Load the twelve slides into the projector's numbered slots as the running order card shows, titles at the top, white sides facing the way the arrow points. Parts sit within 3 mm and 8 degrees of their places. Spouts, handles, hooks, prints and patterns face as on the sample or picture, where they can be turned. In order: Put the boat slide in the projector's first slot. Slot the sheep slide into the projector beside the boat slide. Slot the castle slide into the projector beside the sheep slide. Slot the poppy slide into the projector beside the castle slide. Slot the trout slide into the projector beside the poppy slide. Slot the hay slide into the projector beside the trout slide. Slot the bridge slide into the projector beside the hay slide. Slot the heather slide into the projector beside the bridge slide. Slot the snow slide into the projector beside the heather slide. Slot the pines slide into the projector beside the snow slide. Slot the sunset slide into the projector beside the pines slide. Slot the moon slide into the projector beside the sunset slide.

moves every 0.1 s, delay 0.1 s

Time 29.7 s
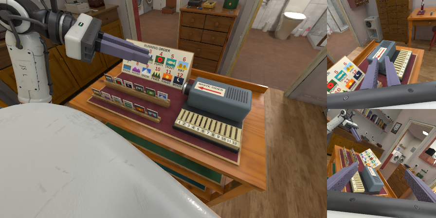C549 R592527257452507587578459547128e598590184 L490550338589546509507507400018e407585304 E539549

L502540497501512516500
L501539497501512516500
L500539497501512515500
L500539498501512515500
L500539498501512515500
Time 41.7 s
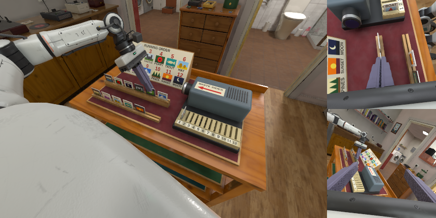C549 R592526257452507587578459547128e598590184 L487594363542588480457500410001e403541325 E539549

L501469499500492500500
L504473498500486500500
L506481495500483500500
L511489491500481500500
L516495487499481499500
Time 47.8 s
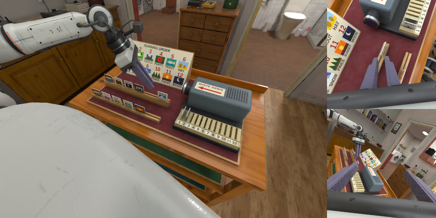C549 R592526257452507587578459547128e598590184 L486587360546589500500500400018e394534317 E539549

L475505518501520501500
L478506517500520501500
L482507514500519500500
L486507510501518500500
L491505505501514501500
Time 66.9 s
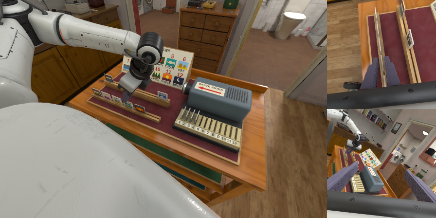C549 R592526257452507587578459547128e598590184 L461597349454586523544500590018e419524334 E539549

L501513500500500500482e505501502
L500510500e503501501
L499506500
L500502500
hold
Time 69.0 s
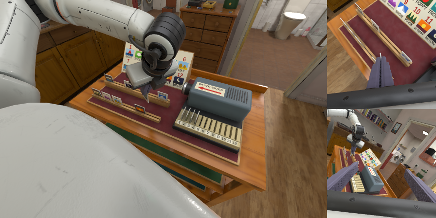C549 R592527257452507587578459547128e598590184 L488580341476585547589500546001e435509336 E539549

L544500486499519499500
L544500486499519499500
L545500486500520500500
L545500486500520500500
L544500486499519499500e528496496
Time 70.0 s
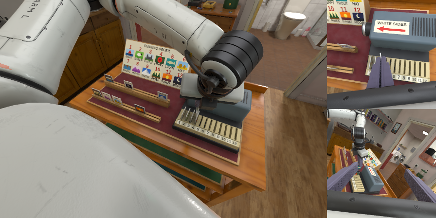C549 R592527257452507587578459547128e598591184 L533581327513585550597500475001e465506335 E539549

L512518496500516500500
L505519498500512500500
L502515500500507499500
L500508500
L500502500499501500500
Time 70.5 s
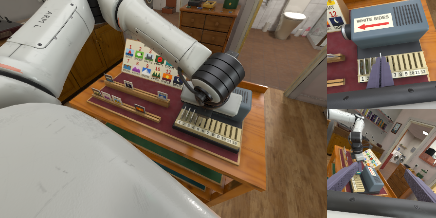C549 R592526257452507587578459547128e598590184 L537589326523585547590500457001e463511337 E539549

L500500500
hold
hold
L499503500
L499506500
L499509500
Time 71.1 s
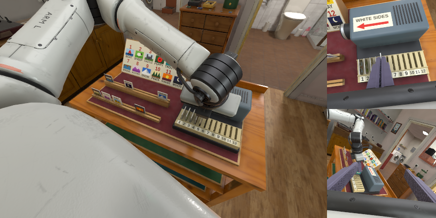C549 R592526257452507587578459547128e598590184 L536590326523586546590500456001e463512337 E539549

L500511500
L500511500
L500511500
L500510500
L500507500501500500510
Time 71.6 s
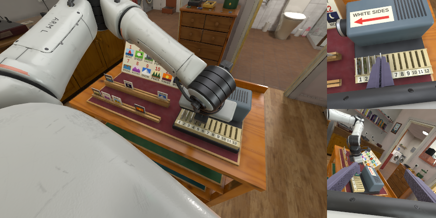C549 R592526257452507587578459547128e598590184 L536596326523586546590500457001e465516338 E539549

L500503500501500500507
L500502500
hold
hold
hold
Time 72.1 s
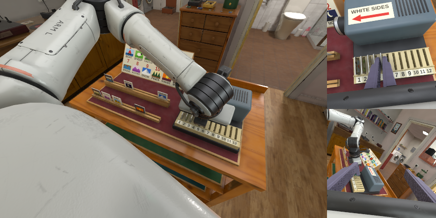C549 R592526257452507587578459547128e598590184 L537597326523585547590500457007e465516338 E539549

hold
hold
hold
hold
hold
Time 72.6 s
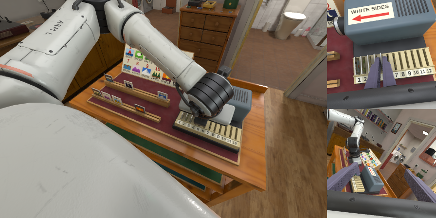C549 R592526257452507587578459547128e598590184 L537597326523585547590500457007e465516338 E539549

L500491500
L499482500e496487497
L498478500500497500500
L496479501500494500511
L489485504500489500500
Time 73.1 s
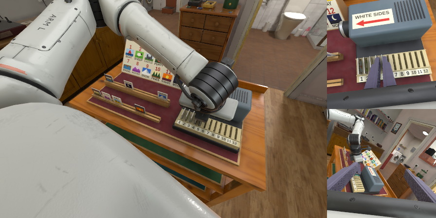C549 R592527257452507587578459547128e598591184 L536590326521585548591500459007e464511337 E539549

L480491508500484500500
L469497511500481500500
L461499513500480500500
L457500515500480501500e477499502
L456500516500481501500e473499501
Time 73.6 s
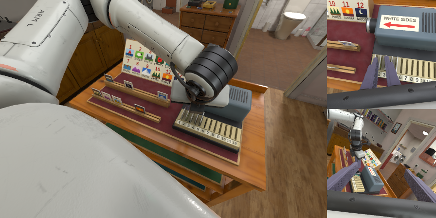C549 R592527257452507587578459547128e598591184 L521586331506585552599499490018e456510338 E539549

L455500516500481501500e470502501
L455501516500480500500e469504500
L455500515501480500500
L455500515501480501500
L455500515500481501500
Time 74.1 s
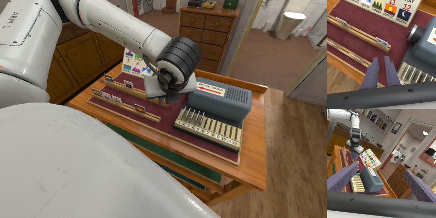C549 R592527257452507587578459547128e598591184 L496587340487585551596499527018e437513337 E539549

L455500516500481501500
L455500516501480501500
L456500516501480501500
L456502515500481501500e467511489
L456504515500481501500e468510487
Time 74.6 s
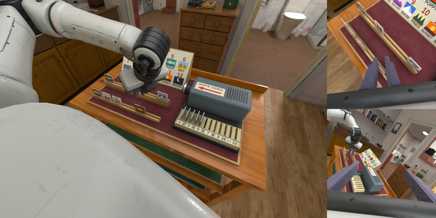C549 R592527257452507587578459547128e598590184 L471587348469585542580500560018e418520333 E539549

L458508514501480501500
L462512513501480501500
L469514511500481501500
L476513507500483500500
L486509504501487500500
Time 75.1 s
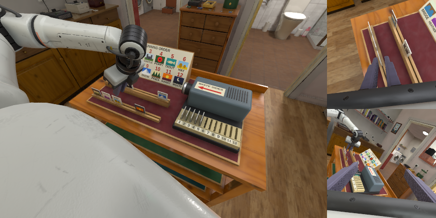C549 R592526257452507587578459547128e598590184 L451592355455585528553500585018e407526328 E539549

L493506502501491501500
L498503501
hold
hold
L500505500
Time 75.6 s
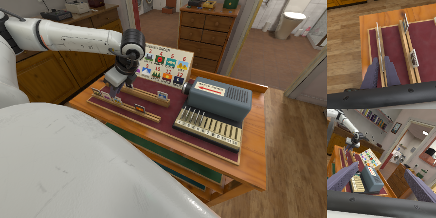C549 R592526257452507587578459547128e598590184 L448595356452584523543500590018e408526328 E539549

L500511500
L500514500
L500514500500500499482
L500510500
L500505500500500500500
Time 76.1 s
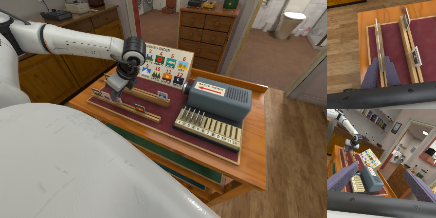C549 R592526257452507587578459547128e598590184 L448601356452585523543500590018e408528329 E539549

L500502500
hold
hold
hold
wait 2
L500492500
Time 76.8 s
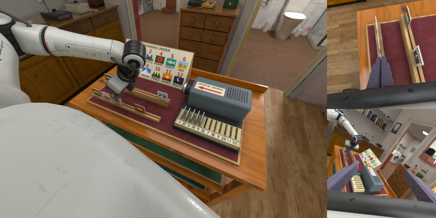C549 R592526257452507587578459547128e598590184 L448601356452584524544500590001e408528329 E539549

L500481500
L501469500500504500500
L501461500500508500500e493493494
L503463499500512500500e491492493
L507471497500516500500
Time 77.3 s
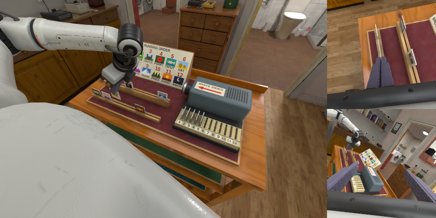C549 R592527257452507587578459547128e598591184 L449587356455585528551499586001e405525326 E539549

L517482494500518501500
L528490491500518501500
L539496488500517501500
L546499484500517500500
L549500483500517500500
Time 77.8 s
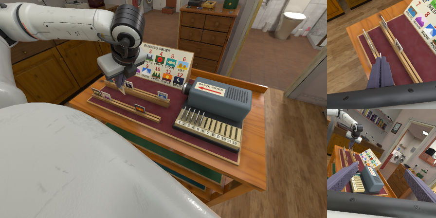C549 R592526257452507587578459547128e598590184 L463580351465584541576500565001e414519331 E539549

L550501483499518500500e539480514
L550501483499518499500e541481510
L549500482499518499500e540485508
L550500483499518499500e543487505
L550500483500517499500
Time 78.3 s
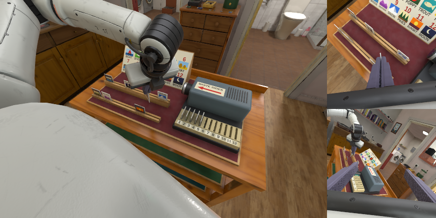C549 R592526257452507587578459547128e598590184 L490580341481584550593500536001e437509336 E539549

L550500483500517499500
L550500483499518500500
L549500483499518500500
L549500483500518499500e535495495
L549500483500518499500e532495494
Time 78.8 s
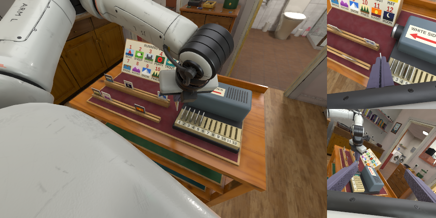C549 R592527257452507587578459547128e598590184 L517580332498585553600501503001e460506336 E539549

L546500484500518499500e528498494
L539502486500518499500
L530504489500518499500
L520512493500517499500
L512520496500515499500
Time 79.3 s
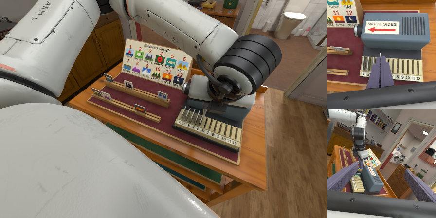C549 R592526257452507587578459547128e598590184 L539581324516584551595500470001e470507334 E539549

L505521499499510499500
L501516500500506500500
L499509500500503500500
hold
hold
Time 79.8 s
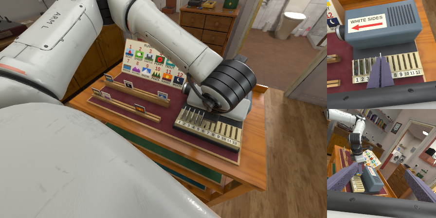C549 R592526257452507587578459547128e598590184 L541589324523584548590500457001e468511336 E539549

hold
L501503500
L501506500
L500509500
L500510500
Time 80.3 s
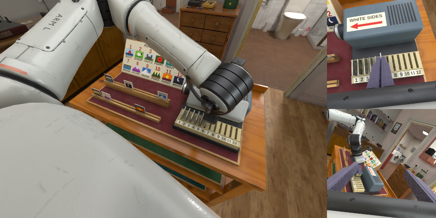C549 R592526257452507587578459547128e598590184 L541592324523584548590500457001e469513336 E539549

L500510500
L500510500
L500508500
L500506500500500500510e503500499
L500504500500500500507
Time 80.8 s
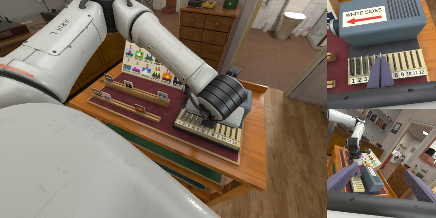C549 R592526257452507587578459547128e598590184 L541597324523585548590500457001e471515337 E539549

hold
L500501500
hold
hold
hold
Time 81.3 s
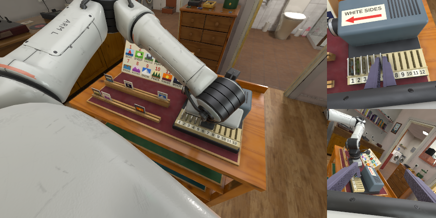C549 R592526257452507587578459547128e598590184 L541597324523584548590500457007e471515336 E539549

hold
hold
hold
L500491500
L500482500
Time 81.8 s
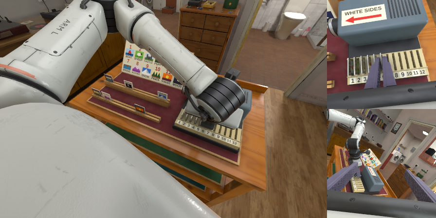C549 R592526257452507587578459547128e598590184 L541596324523584548590500457007e470514336 E539549

L499478500500502500500
L496479502500505500511
L489484507499509500500
L480492513499513501500
L470497519499516501500e435506505
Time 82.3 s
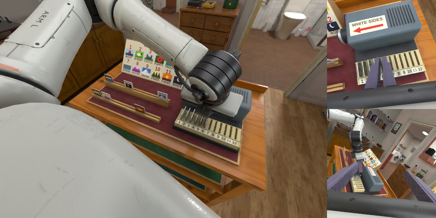C549 R592526257452507587578459547128e598590184 L536587327529585544584500445007e456511338 E539549

L462499524499517501500e422511499
L457499526499516501500e418517490
L455500527499516501500e418523480
L455501527499516501500
L455500528499516502500
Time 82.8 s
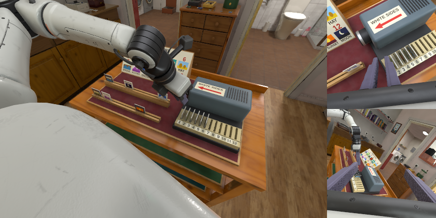C549 R592526257452507587578459547128e598590184 L513586340540586531563499422018e412522331 E539549

L455500529500516502500
L455500528500517502500
L455500527500517502500
L455500528500517502500
L455501528500517502500
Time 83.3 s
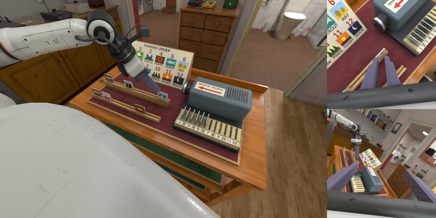C549 R592526257452507587578459547128e598590184 L489586356545588516536499407018e391536313 E539549

L455501527501517502500
L455500527501516502500
L455500527500516503500
L456500527501517503500
L456501527501517503500
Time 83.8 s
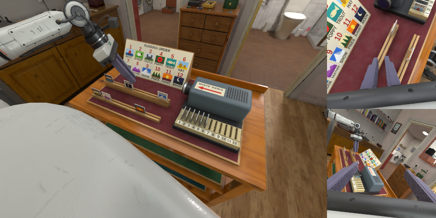C549 R592526257452507587578459547128e598590184 L464586370546589502505500400018e388538310 E539549

L455501527501517502500
L455502528501517502500
L457505526501516503500
L461506524501516503500
Re500499500 L468507520501516503500e523485522
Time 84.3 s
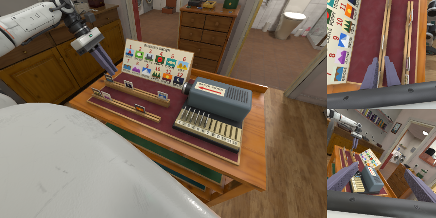C549 R592526257452507587578459547128e598590184 L440588384542590489474500403018e396533319 E539549

L476507515501515503500
L485504510502512502500
L493504504501508502500
L497501502
hold
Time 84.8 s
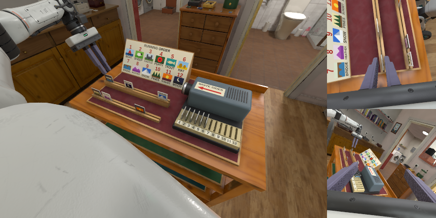C549 R592527257452507587578459547128e598590184 L433590389537591482457500410018e404529326 E539549

hold
hold
L500507500
L500513499
L500515499
L501514500500500500482
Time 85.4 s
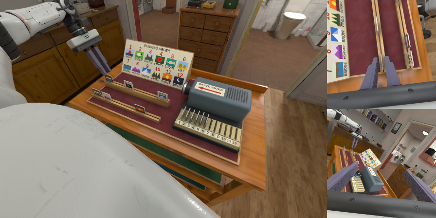C549 R592527257452507587578459547128e598590184 L433593389537591482457500410018e403530326 E539549

L501510500
L500506500
hold
hold
hold
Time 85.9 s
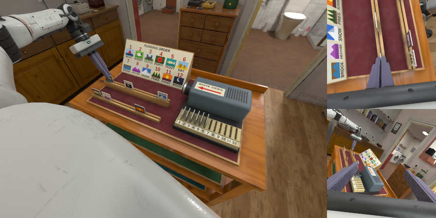C549 R592527257452507587578459547128e598590184 L433597389537591482457500410001e404531326 E539549

hold
hold
hold
L500492500
L500483500
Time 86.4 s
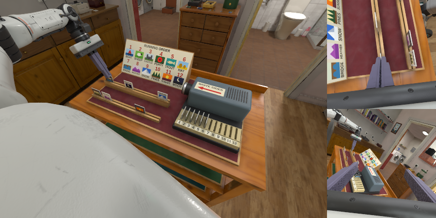C549 R592527257452507587578459547128e598591184 L433597389537591482457500410001e403530326 E539549

L500471500500497500500
L501466500500494500500
L505470498500490500500
L510478495500487500500
L519488488500486500500
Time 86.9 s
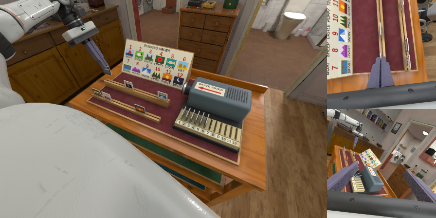C549 R592527257452507587578459547128e598590184 L435582388538591487468500405001e399529322 E539549

L528495483500486500500
L537499478499486499500
L542500475499486499500
L544500473499486499500
L545500473499486499500
